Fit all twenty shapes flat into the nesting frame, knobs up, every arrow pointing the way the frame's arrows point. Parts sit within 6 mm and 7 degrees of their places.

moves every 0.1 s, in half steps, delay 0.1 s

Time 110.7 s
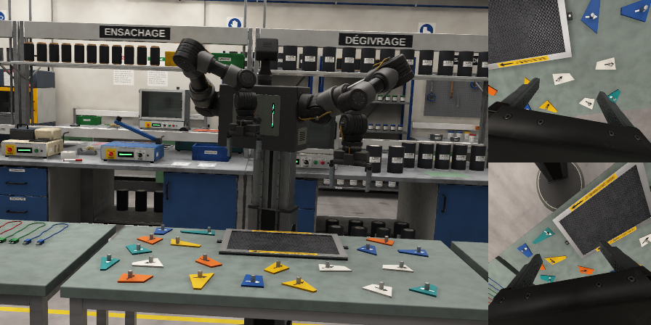C508 R498568758500600500591500458110e442471763 L587583688500600500591500458110e629482721

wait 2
L502498500
L506496502500502500500
L512496502500504500500
L516494504498506500500
L520492504498508500500e512494514
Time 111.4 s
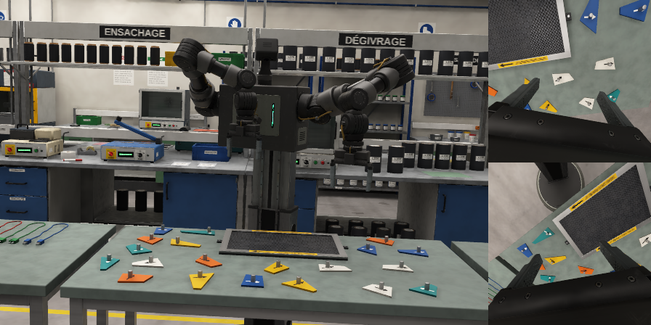C508 R498568758500600500591500458110e442471763 L588582688500600500590500457110e630482722

L524492506498510500500e516492518
L528492506500512500500e520494520
L530490508500514500500e526498524
L532490510498516502500e526498528
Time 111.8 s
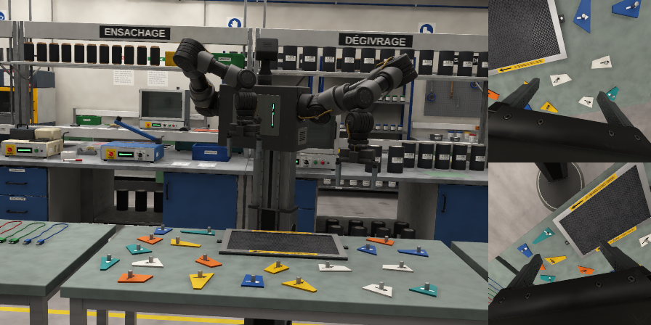C508 R498568758500600500591500458110e442471763 L593581689500600499587500451110e634481726

L534492512498518502500e530500530
L536494517500520502500e532502532
L534496520500522502500e532506532
L532498522500524504500e535510537
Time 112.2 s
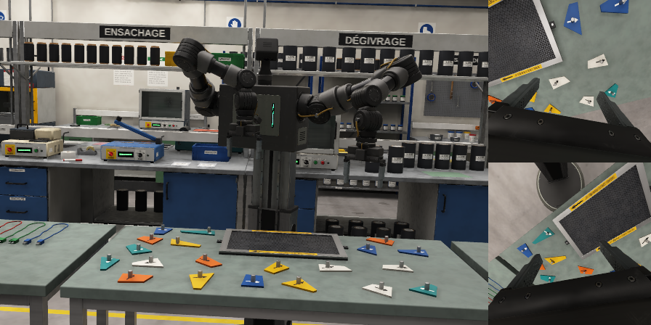C508 R498568758500600500591500458110e442471763 L600579691498600498581501441110e640481732

L530500524500526504500e535514537
L528504526500528506500e535516537
L524508528500530508500
L516512530500534510500
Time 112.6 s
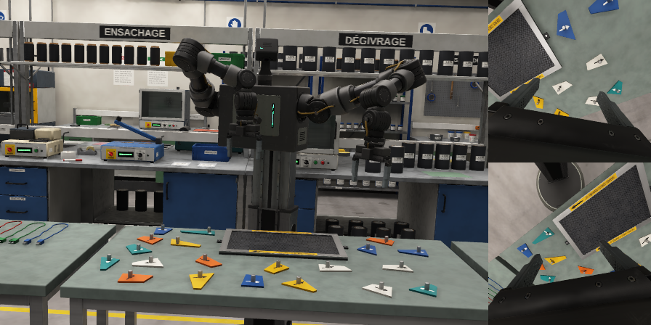C508 R498568758500600500591500458110e442471763 L606579696494600499568503427110e647484739

L510516532500536510500
L504518534500540510500e532538530
L496520532498542512500e530542528
L486524532498546514500e528548522
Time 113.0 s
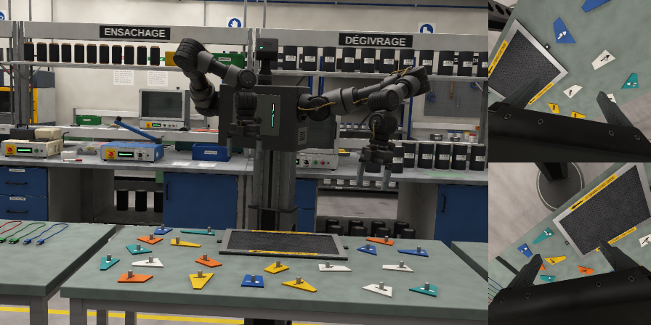C508 R498568758500600500591500458110e442471763 L609582702487599501548507412110e654490746

L478524532496550516500e524552518
L472526532496554518500e520554514
L464526529494556518500e516556508
L456524527492560518500e508556498
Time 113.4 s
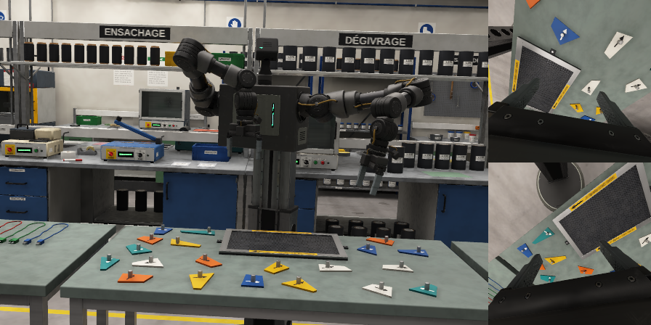C508 R498568758500600500591500458110e442471763 L605587708477597504514508401110e659501750

L448520525490562520500e502554492
L446518523488564520500e498552488
L442516521486566520500e496548482
L440512519484568520500e486546472
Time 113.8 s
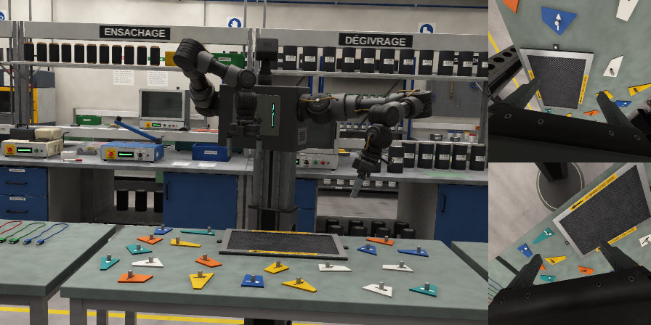C508 R498568758500600500591500458110e442471763 L595592714467594510471500404110e660512749

L438508519484572518500
L440502517482572518500
Re502500500 L442500517480574518500e479526462
L444496513478574518500e477516462
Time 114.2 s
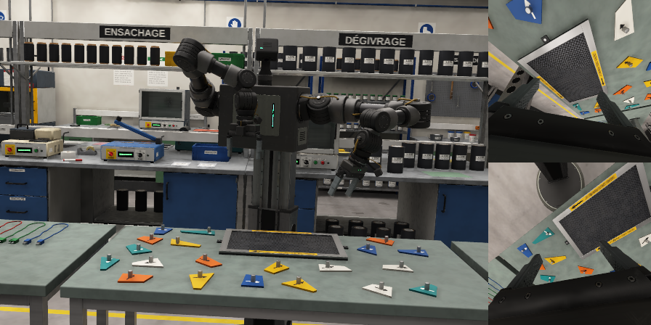C508 R498568758500600500591500458110e442471763 L583593718462591518430484431110e657520743

L446492511476578516500e471508454
L452490511476578514500e467504454
L462488507476572512500e471494456
L468486506476572510500e469486460
